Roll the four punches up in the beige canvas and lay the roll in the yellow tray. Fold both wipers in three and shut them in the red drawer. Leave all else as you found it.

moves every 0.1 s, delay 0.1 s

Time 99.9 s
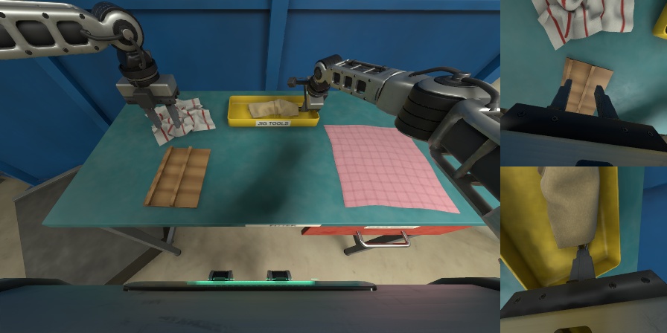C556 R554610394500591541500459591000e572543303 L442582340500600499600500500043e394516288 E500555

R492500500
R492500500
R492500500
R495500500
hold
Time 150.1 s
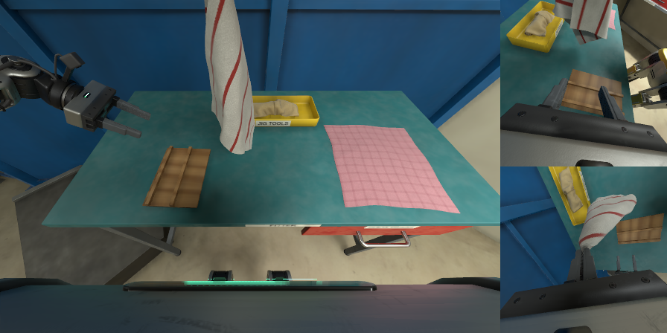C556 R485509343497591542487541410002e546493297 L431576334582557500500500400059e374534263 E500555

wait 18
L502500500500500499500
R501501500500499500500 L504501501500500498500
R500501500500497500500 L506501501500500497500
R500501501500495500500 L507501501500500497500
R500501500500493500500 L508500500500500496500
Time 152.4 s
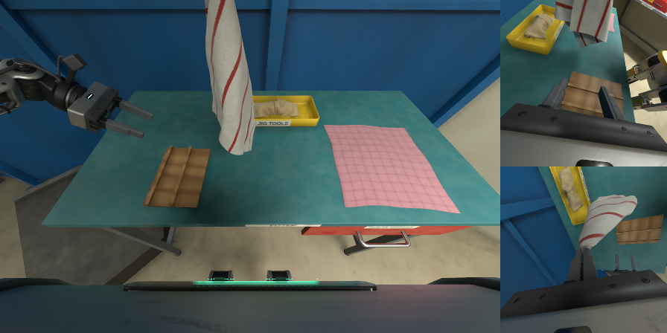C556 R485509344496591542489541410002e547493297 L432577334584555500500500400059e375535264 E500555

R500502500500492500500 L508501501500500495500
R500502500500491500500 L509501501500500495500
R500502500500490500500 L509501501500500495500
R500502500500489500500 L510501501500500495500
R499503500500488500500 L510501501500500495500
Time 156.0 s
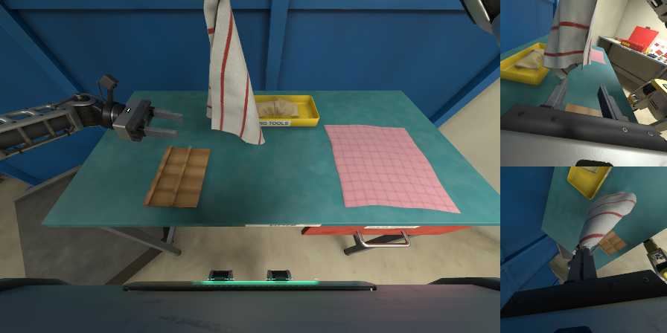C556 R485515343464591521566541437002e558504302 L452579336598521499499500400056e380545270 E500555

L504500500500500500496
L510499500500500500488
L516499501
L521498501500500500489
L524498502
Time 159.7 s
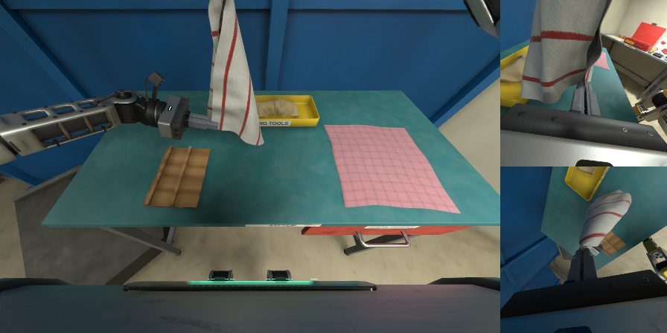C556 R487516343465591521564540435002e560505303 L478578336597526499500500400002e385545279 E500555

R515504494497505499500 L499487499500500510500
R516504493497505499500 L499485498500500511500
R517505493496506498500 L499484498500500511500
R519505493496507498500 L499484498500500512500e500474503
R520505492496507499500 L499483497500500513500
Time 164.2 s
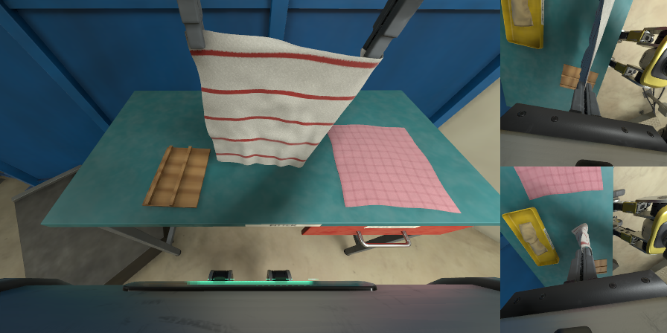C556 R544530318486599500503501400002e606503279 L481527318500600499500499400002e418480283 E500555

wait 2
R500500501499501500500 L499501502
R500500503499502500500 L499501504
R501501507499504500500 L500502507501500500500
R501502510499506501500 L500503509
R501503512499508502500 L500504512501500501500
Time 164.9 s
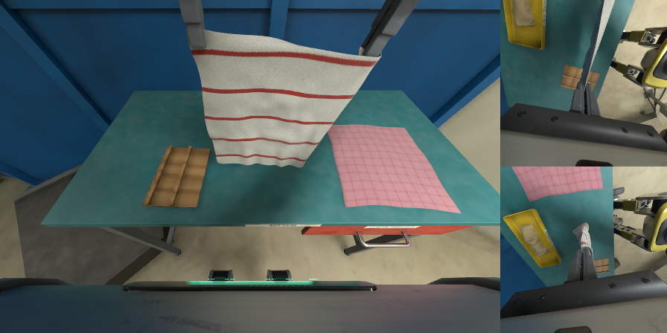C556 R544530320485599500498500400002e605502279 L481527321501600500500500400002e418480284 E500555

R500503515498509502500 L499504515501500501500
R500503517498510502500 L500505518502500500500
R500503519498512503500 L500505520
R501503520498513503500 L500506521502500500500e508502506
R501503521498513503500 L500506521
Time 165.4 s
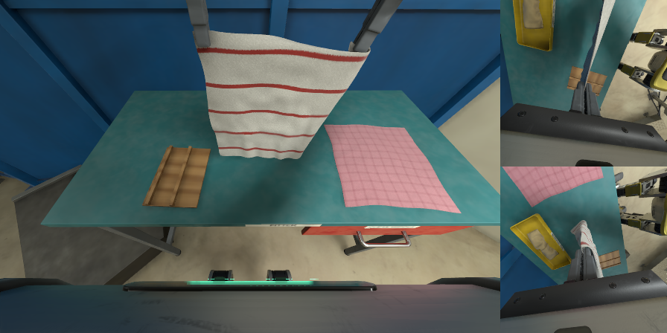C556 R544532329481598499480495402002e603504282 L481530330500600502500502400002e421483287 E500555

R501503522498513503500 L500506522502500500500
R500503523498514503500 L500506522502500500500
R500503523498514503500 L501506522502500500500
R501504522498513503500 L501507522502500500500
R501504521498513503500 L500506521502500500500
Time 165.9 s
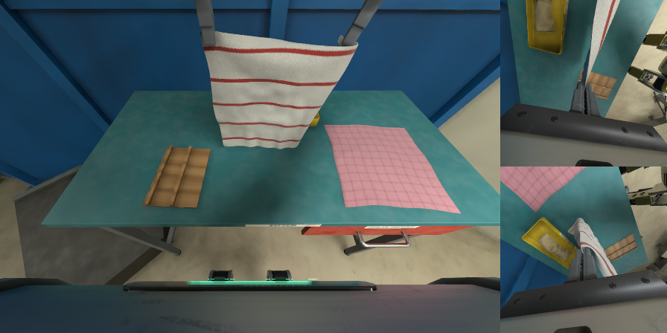C556 R544534341475597501457489411002e599505286 L481533341500600505500505400002e426486291 E500555

R500503519498512503500 L500506519
R500502518498511503500 L500505518502500500500
R500502516498510502500e493498504 L500504516
R500502514499509502500 L500503514
R500501511499507502500 L500503511501500500500
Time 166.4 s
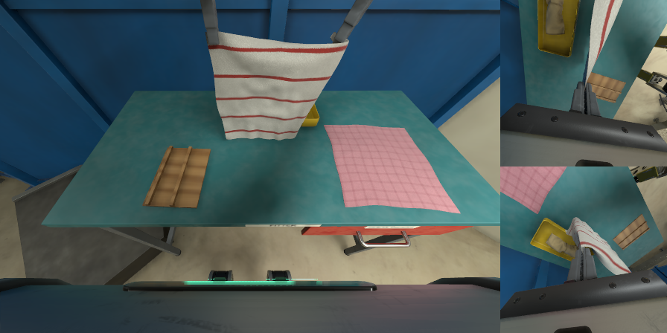C556 R545535351471596502440483422002e595505289 L481536351500600507500507400002e431490295 E500555

R501502508499505501500 L500503508
R500501505500503501500 L500501505501500500500
L500500502
hold
R500499500
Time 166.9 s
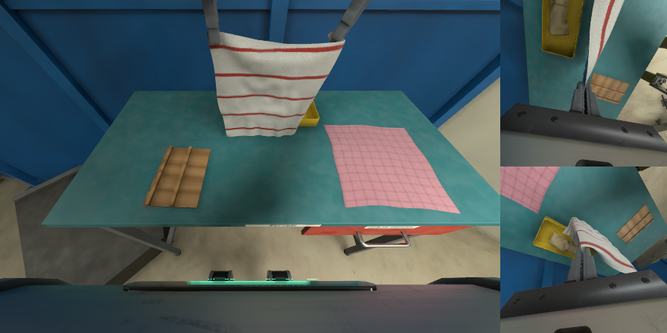C556 R545536354469595504435482426002e594506291 L481537354500600508500508400002e433491296 E500555

hold
hold
L500500500
hold
hold
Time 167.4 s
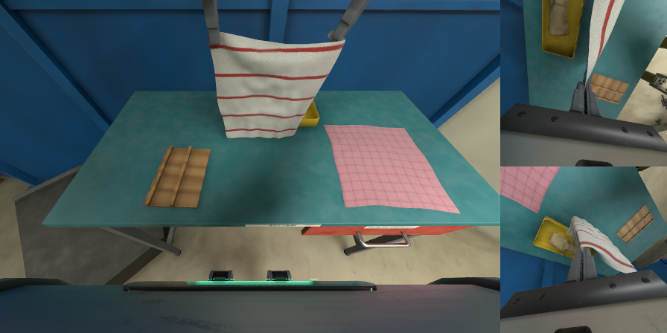C556 R545536354469595504435482426002e594506291 L481537354500600508500508400002e433491296 E500555

hold
hold
hold
hold
hold
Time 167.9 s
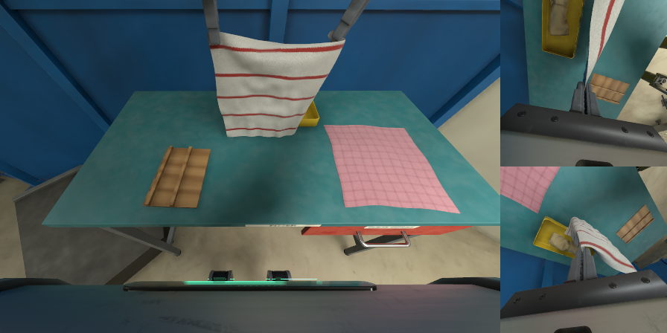C556 R545536354469595504435482426002e594506291 L481537354500600508500508400002e433491296 E500555

hold
hold
hold
hold
hold
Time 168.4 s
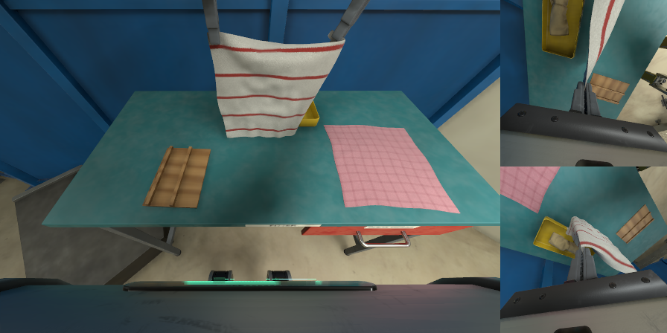C556 R545536354469595504435482426002e594506291 L481537354500600508500508400002e433491296 E500555

hold
hold
hold
hold
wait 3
R507503499 L505503499
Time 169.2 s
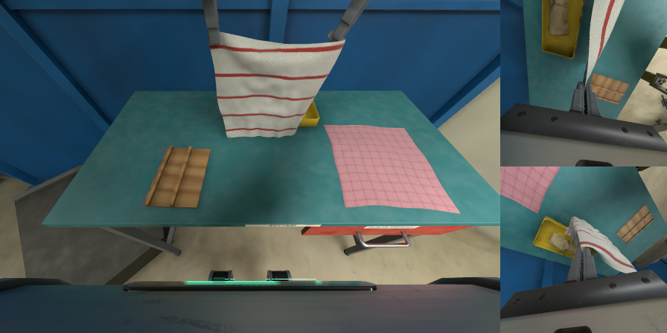C556 R545536354469595504435482426002e594506291 L481537354500600508500508400002e433491296 E500555

R514505497500499500500 L511505497
R517506497 L515506497
R517506497501498500500 L514505497
R516506497 L513506497
R515506497 L512506497
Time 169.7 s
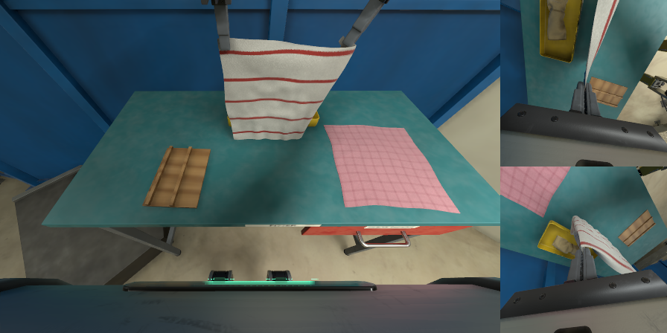C556 R552539352469595504437482424002e598507288 L487540353500600508500508400002e436492297 E500555

R510507498500499499500 L508507498
R504509499 L503509499
R500510500 L499510500
R499510499 L498510500
R498510498 L497510498
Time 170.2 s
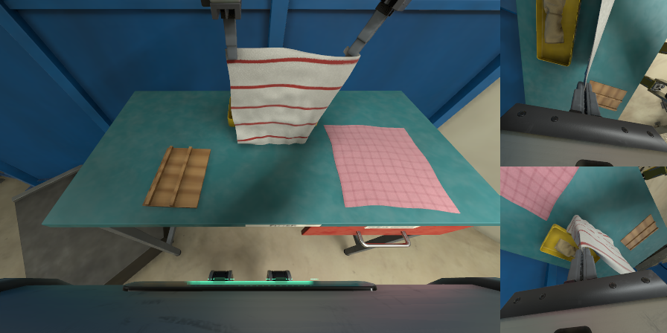C556 R555543352470595504438483424002e601510286 L490544352500600508500508400002e437493298 E500555

R495509496500499500500 L494509496501500500500
R493509495500498500500 L493508495
R493508495501498500500 L492508495e491498497
R493509496501498500500e502500498 L493509496e492498497
R493509496501498499500 L493509496
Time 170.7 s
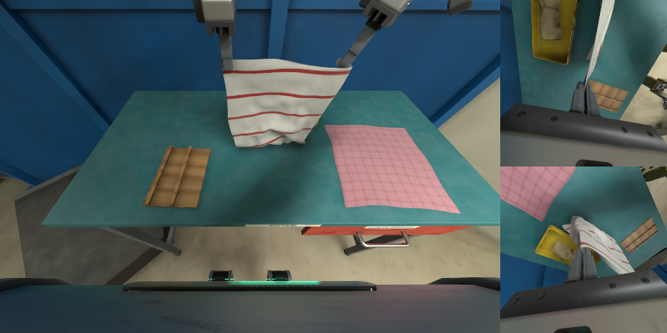C556 R552548349469595504440484422002e603512286 L487549350500600509500509400002e432493298 E500555

R493509494501498499500 L493509494501500500500
R493510492500498499500 L492511492
R494510491500497500500 L493510491
R494510490501497500500 L493510491
R494511490501497499500 L493510491501500500500
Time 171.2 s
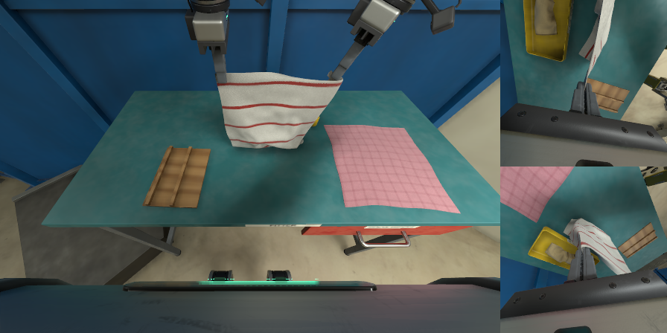C556 R548553346470595503443485419002e604513285 L483554346501599510500510401002e426493296 E500555

R493511490501497499500 L493511489
R495513487501496499500 L495513486
R499515483501494499500 L497515483501500501500
R500517481502493498500 L499517482
R500517481502493498500 L499517482502500500500
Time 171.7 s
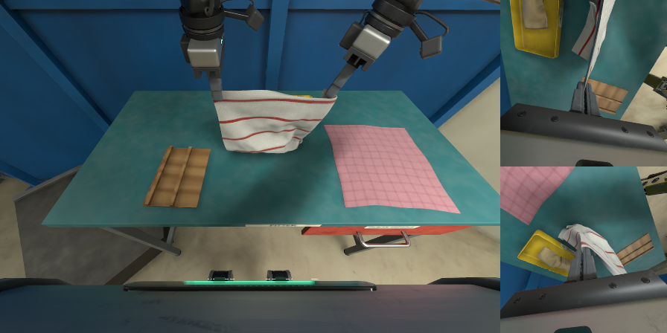C556 R546560339472596503449488415002e607516282 L480561339500599512499512401002e421493295 E500555

R500517482502493498500 L499517481
R500516483501494498500 L499516482501500500500
R500510489501496499500 L499510489
L499504496
R501500500
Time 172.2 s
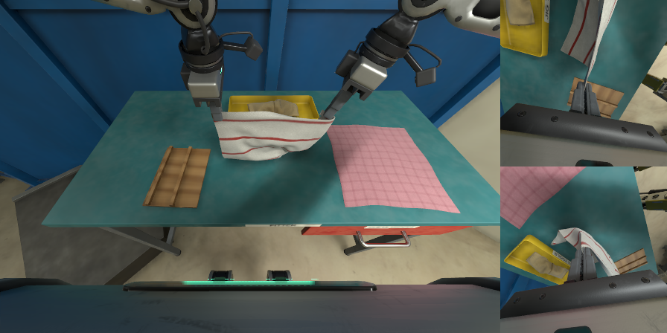C556 R545567331474596504458492410002e611519278 L480568331501599514500514401002e417494294 E500555

R501500500
hold
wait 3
R501507490501495498500 L500507490501500501500e500496497
R501514479502491497500e507502491 L500514479502500501500e499495496
R501517473502489497500e509503488 L500517473503500500500e498495496
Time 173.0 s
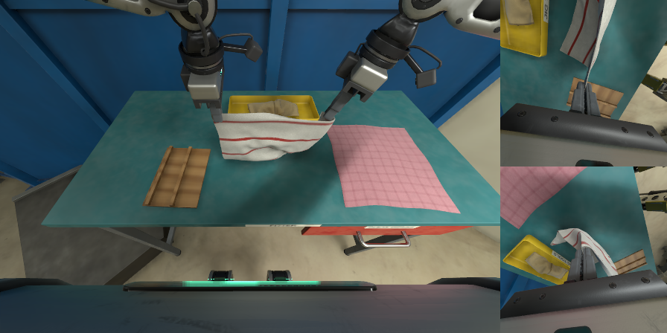C556 R545568329474597504460493409002e612519277 L480569329501599514500514401002e417493293 E500555

R501516473503488497500e509505489 L499517473503500500500
R501517474503488497500e508504489 L499517474
R502517474502488497500e507505490 L499518474502500501500
R502519474502489497500 L499520474502499501500
R501522475502489497500 L499522475502499501500
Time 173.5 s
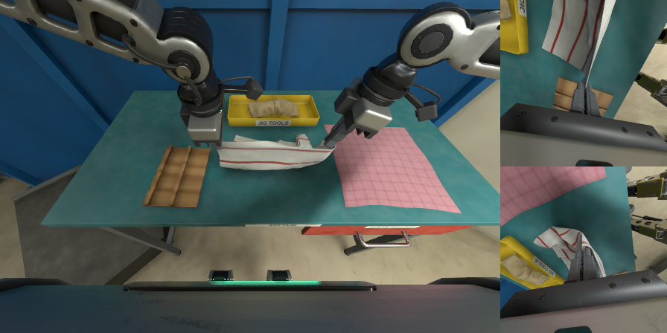C556 R545577315478598504480499402002e617521272 L480578315501598519499519402002e417491292 E500555

R502524475502489496500 L499524475502500501500
R502524475502489496500 L499524475503500501500
R502523475502489497500 L499524475
R502522477501489497500 L498522477502500501500
R502514485 L498514485
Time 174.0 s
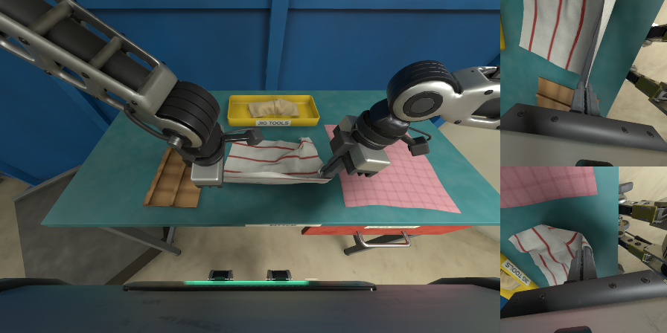C556 R545589302482598504499504400002e619526268 L481590302501597523500523403002e423493295 E500555

R502505495500497498500
hold
hold
hold
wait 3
R504511490501496499500 L498512488501499501500
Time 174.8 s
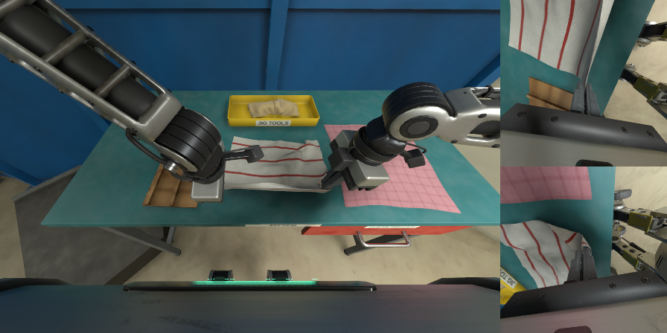C556 R545593298483599504506505400002e620527267 L481594298501597524499524403002e425495297 E500555

R505521480501491498500 L498521477502499501500
R506520481501492498500 L498520478503500501500
R506515488500495499500 L498514486
R506512492499497499500 L497512491e513510506
R506511493499497498522 L496511492501499502500e514509505
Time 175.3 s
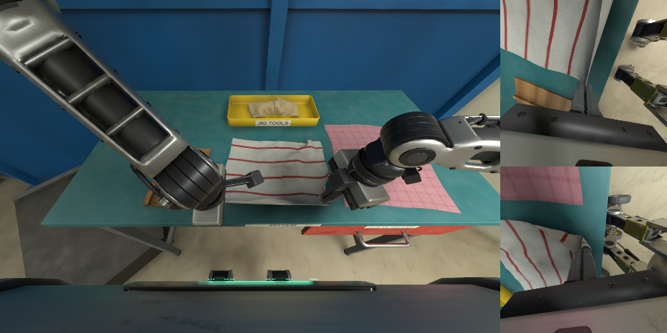C556 R546600291483598504516506401002e621531264 L481601290502596526499526404002e431501301 E500555

R506507496 L496507495
hold
hold
R500500500
hold
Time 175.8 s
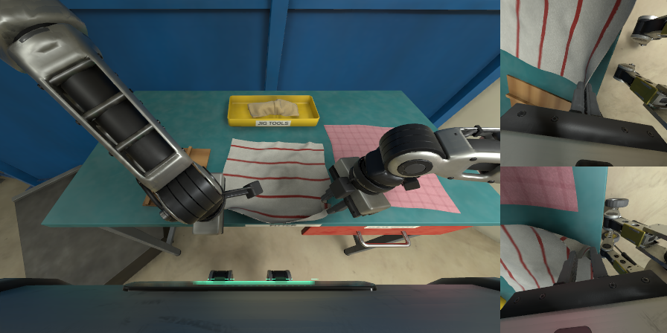C556 R548603289484599502518505402024e622532263 L480604287500596527500527404002e435504303 E500555

hold
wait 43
R501501500
R507503498499498500500 L500501499
R513504497498496499504
R517505496498494499500 L500501499
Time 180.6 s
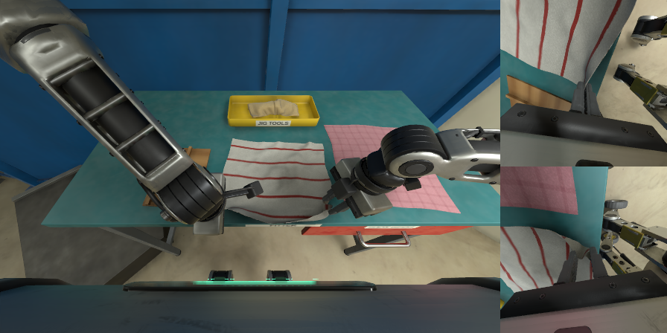C556 R550604288485599501520504402024e622532262 L480604287500596527500527404002e435504303 E500555

R517505495498494499500 L500501500
R517505495499494500500 L500502499
R517504495499494499506
R518496495497491497500 L500501499
R517487496495487495500
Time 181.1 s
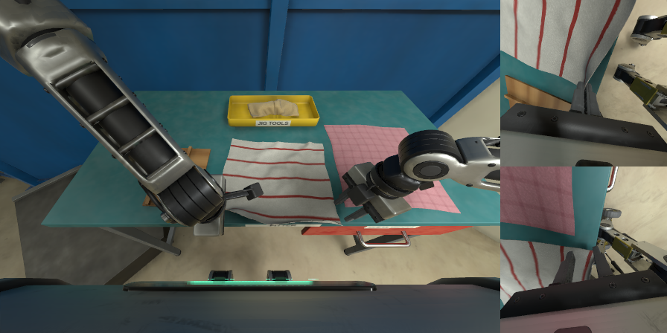C556 R559606285486599496531501405034e625532253 L480605287500596527500527404002e435505303 E500555

R511483498495484496500 L500501500
R503482499495484497504 L500501500
R499482501495484498500e495491516 L500502499e500501501
R499484501495484498500
R500490501497490499500
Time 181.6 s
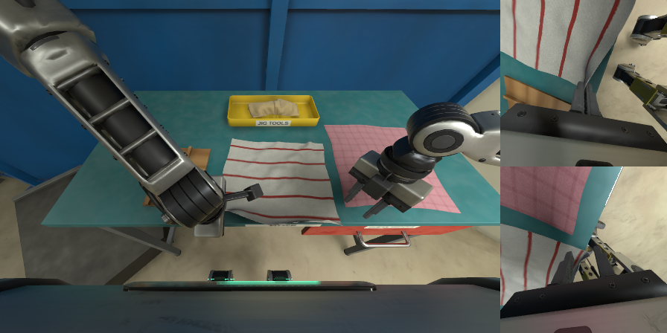C556 R562597285495599485557491418038e625529254 L480606287500596527500527404002e436505303 E500555

hold
R500500500
hold
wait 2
R495503498500506499500
R490506496500513499497
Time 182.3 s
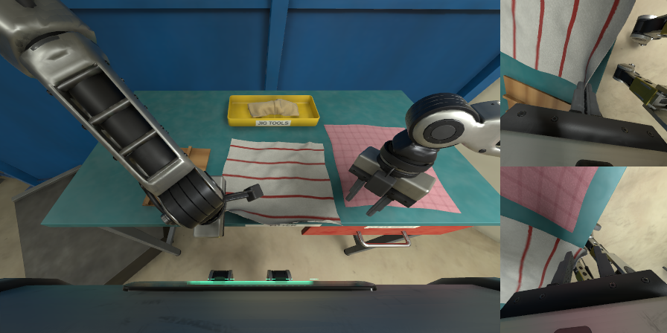C556 R562595285496598483561489422038e624528257 L480606287500596527500527404002e436505304 E500555

R488508494501515499500
R488508494501515500500
R489508495501516500500
R489508495501516499500
R490509495501513499500
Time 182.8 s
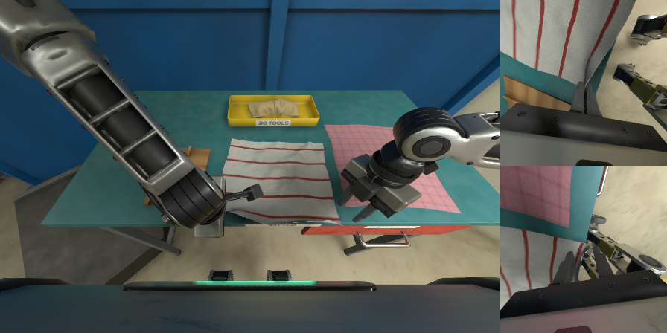C556 R556599283493599485539489409035e623529260 L480606287500596527500527404002e436505304 E500555

R492511496501511499497
R494512496502511499500
R494512496502510499500
R496512497501506499500
R498512499
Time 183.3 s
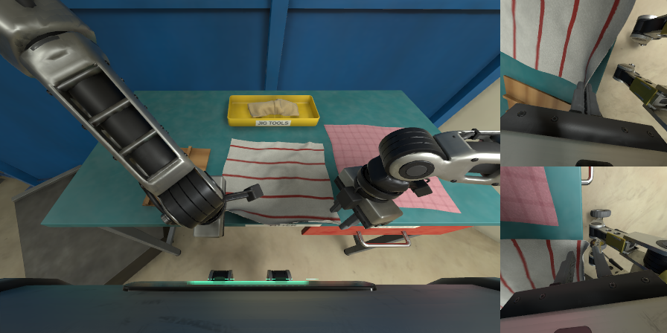C556 R552605280493599489518491402032e622532263 L480606287500596527500527404002e436505304 E500555

R500512501
R500511500
R499507500
hold
hold
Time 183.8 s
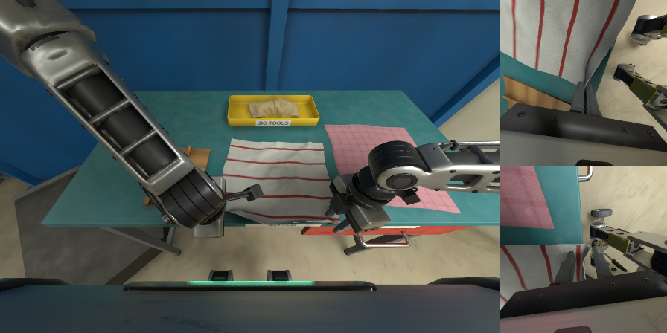C556 R551611280493599489516491402032e621534265 L480606287500596527500527404002e436505304 E500555

hold
R501501500500500500488
R501502501500500500478
hold
R501501501500500500495
R501501502500500500495
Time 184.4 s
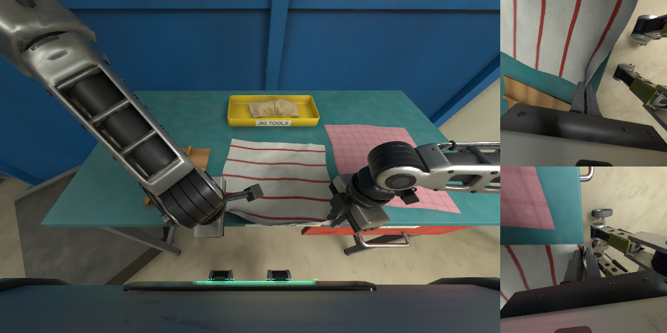C556 R552611280493599490516491402002e621534265 L480606287500596527500527404002e436505304 E500555

hold
hold
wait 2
R500489503498501500500e501492501 L500494505495501500500
R501478507496502500500 L500488509489502501500
R501475511495503499500 L501485513487502500500
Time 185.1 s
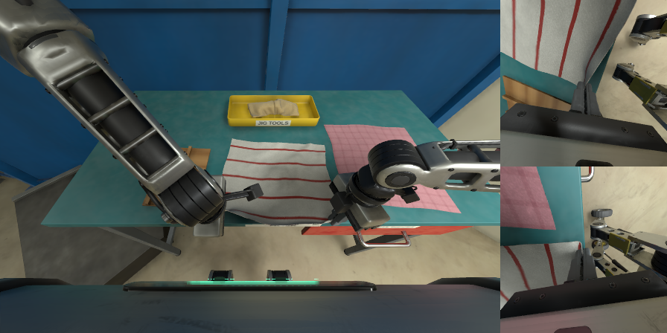C556 R552609281493599489515490402002e621533265 L480605287500597525499525403002e434504303 E500555

R501480514496504498500 L502486514488501500500
R501482516496504498500 L503487516489501500500
R501483516496504498500 L502488516490502500500
R501486518495504498500 L502490518489502499500
R502491521493504498500 L503493520487502500500
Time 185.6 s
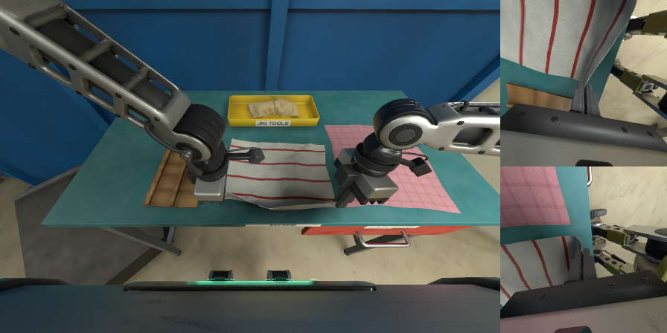C556 R553598288495598481508482402002e619528268 L481598295500600503496503400002e424498298 E500555

R502493523493505497500 L503495521487502500500
R502495523493505497500 L503496521487503499500
R502500522492504497500 L502501522486503499500
R502507523491503497500e484500521 L502507523486502500500
R502511524491503497500e480500523 L503511523486501500500
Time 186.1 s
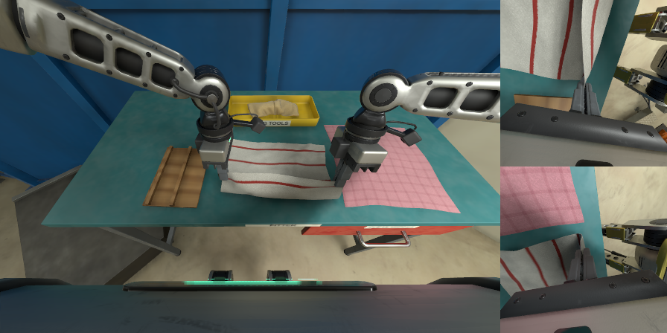C556 R554595300497595469499469405002e613527277 L482595306500598479492479402002e421507301 E500555

R502512523491503497500e480504522 L502512522487501499500
R502511519492502497500 L501512519489501499500
R502512515494501498500 L502511516491500500500
R502514513494501499500 L502514512491500501500
R501513513494502499500 L502513512492500500500
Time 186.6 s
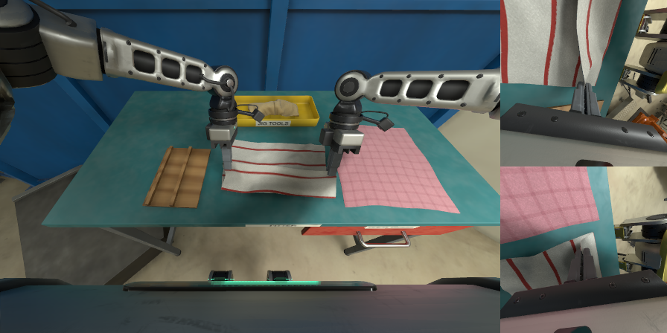C556 R555601311500589454494454411002e604530288 L484601317500591458491458410002e428521306 E500555

R501512513494502499500 L501513513492500500500
R501512512495501499500 L501512512492500500500
R501508507 L501508508
R500503503499500500500
R500500500 L500500500500500500500
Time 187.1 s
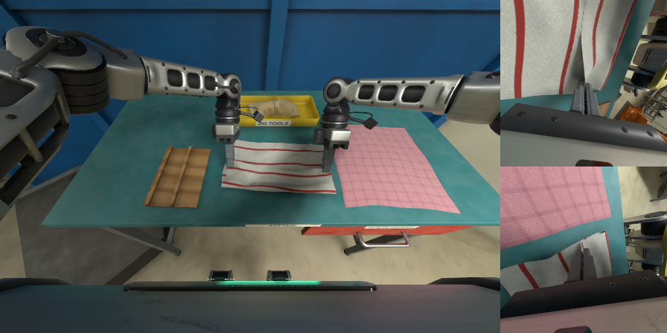C556 R555607317500584446491446416002e596535293 L484607323500584445491446417002e437531307 E500555

hold
L500500500
L499500499
R500501499 L496501498
R500501498500500500514 L492501497500500500514
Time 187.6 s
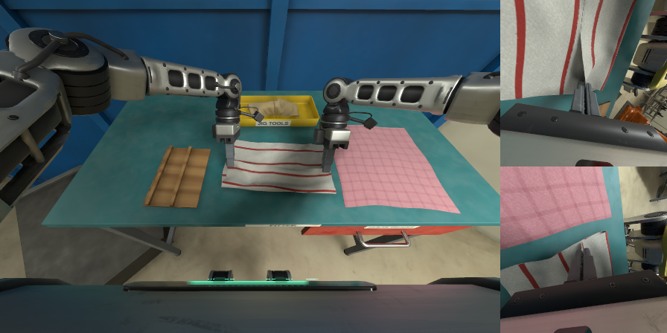C556 R555607317500584445491446417002e596535293 L484607323500584445491446417002e436531308 E500555

L494500498
R500497501501500500506 L498497501500500500515
R501487510503499501500 L500487510503498501500
R501477518506496502508 L501477518506496503508
R501475522508492504500 L502475522508493505500
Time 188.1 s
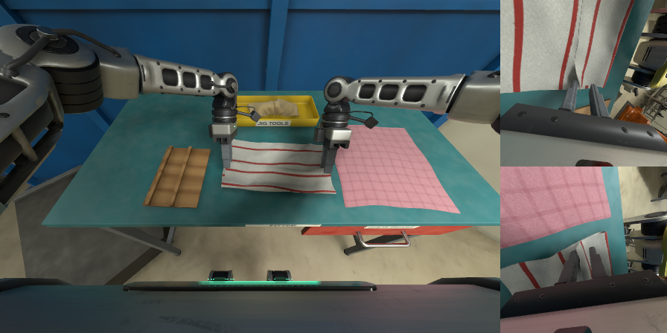C556 R555606318500585447492447415022e597534293 L482606324500585447492447416022e434530307 E500555

R501480522508489506500 L503480522508489506500
R502490518507486506500 L503490517507486505500e503486499
R501498511506482505500 L504498512506484504500
R500502508505481504500 L504502508506482504500
R501502508505481504503e498495500 L504503508505482504503
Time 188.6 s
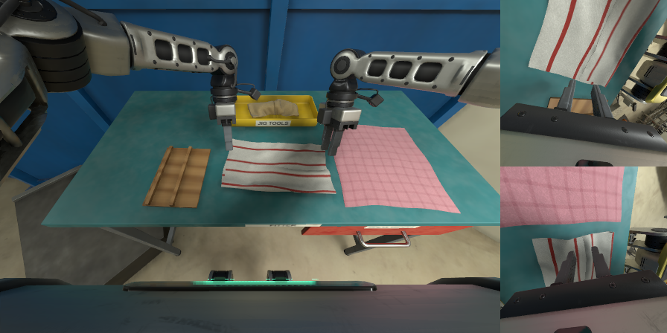C556 R556597328502591459516459410030e597530293 L484597333502591459515459410030e436522307 E500555

R501503508505481504500 L503503508505482504500
R501502508505481504500 L503502508505482505500
R501503508505481504500 L503502508505482505500
R501502508505481505500 L504502508505483504500
R500502508505482505500 L503502508506483504500
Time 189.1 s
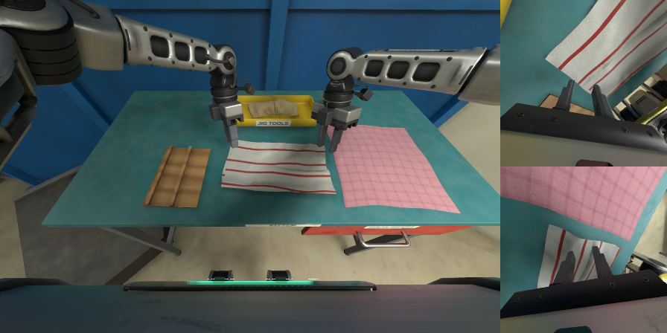C556 R557598331507595468546469417033e596529294 L485599337507595468544469416033e435519307 E500555

R501502508505482504500 L503502508506483504500
R501503508505481504500 L503502508505482504500
R500503508505481504503 L503502509505482504503e500500500
R500502509505481505500 L502502509505482504500
R500502509505481505500 L502503508505483504500
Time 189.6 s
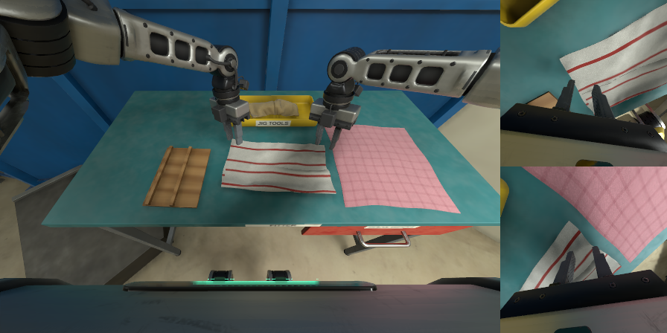C556 R557600336508598481577482439033e598529293 L487600342508598481574482435034e436517307 E500555

R500502508505482504500 L503502508505483504500
R500502508505482504500e504498497 L503502508505482504500e502500500
R499501508505481505500 L502502508505482504500e502501500
R499501508505481505500 L501502508505482504500e504499500
R500502508505481504503 L502501509506483504500e505499500
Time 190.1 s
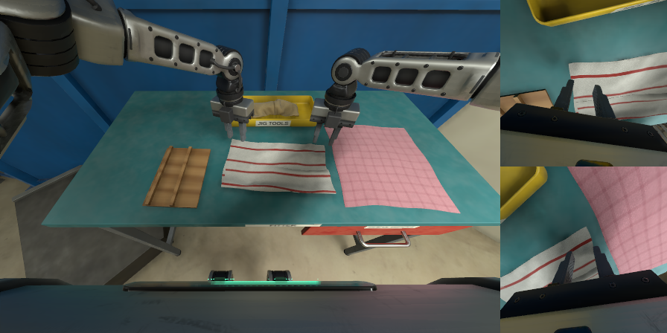C556 R557601341505600493594493468036e600529291 L489601346505600492592493461036e437516307 E500555

R500502508505483504500 L502501508505484504500e506502501
R499501505503489503500 L501502504503490503500e504503501
L500501502501496501500e502500500
L500500500
hold
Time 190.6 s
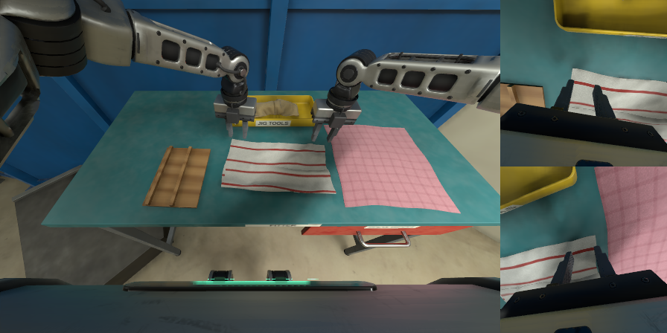C556 R557601344500600500600500491039e602530290 L489602349500600500598500482036e439516307 E500555

hold
hold
R500508500 L501507501
R500515501 L502515501
R500519501 L502519502
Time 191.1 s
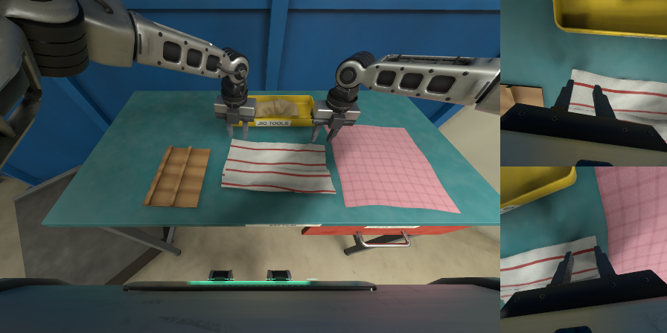C556 R557603344500600500600500491039e602531290 L490603350500600500598500482036e440517307 E500555

R499517502 L502518502
R499516500 L501516501
R500514500 L500514501
R500508500 L500508500
R500503500500500500493 L500503500500500500496
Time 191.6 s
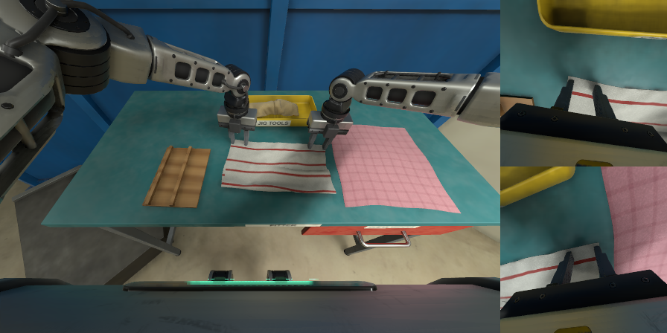C556 R557611344500600500600500491039e600535291 L490611350500600500598500482036e442523308 E500555

R499502500 L501503499
R498502500500500500493 L502503499500500500490
L502503499
R498502500500500500495 L502503499500500500495
R497502500 L503503499
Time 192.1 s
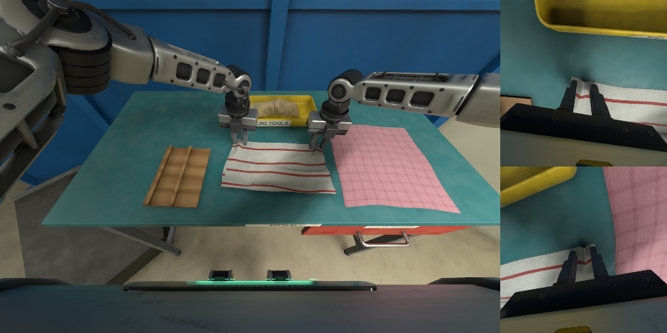C556 R556612344500600500600500491026e600535291 L491611350500600500598500482025e443523308 E500555

R497502500500500500494 L502503499499500500495
R497502500 L502503499
R498502500499500500495 L502503499500500500494
R498502500 L503503499
R498502500500500500497 L502503499500500500497
